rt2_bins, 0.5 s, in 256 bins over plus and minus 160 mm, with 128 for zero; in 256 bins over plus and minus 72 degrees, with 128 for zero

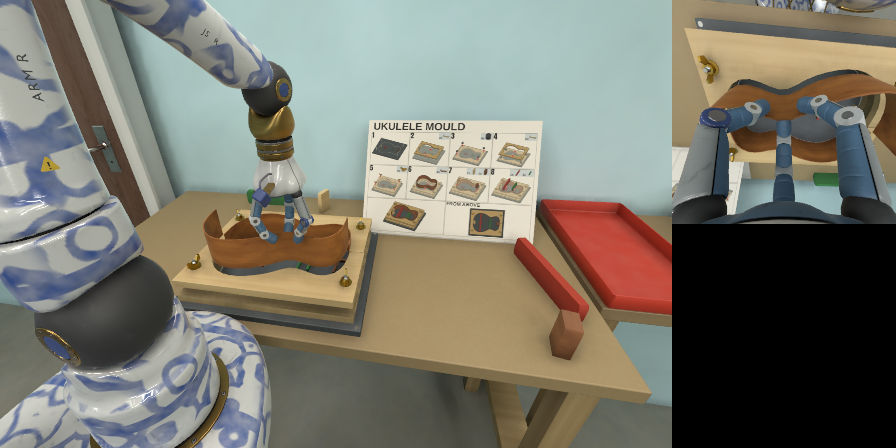R 355 -70 150, 0 1 -100, 43 90 1, 24, tips 0 -27 147, 25 11 147, -5 3 145. Base. Camera -117 -280 463, 84 20 -51, 21 -98 -4

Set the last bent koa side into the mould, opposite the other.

0 128 128 119 130 128 128 215 128 128 128 128 128 128 128 128 128 128 128 128
